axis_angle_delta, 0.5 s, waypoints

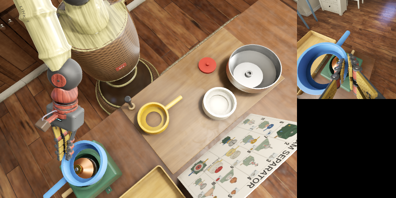R 527 -338 278, 38 -56 -73, -83 -56 0, 8. Camera 764 -96 939, -34 10 -94, 54 83 -11

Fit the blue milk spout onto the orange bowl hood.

position: -1.0 -5.0 -1.6; rotation: -0.81 -0.24 -0.54 0.5; gripper: 0.0
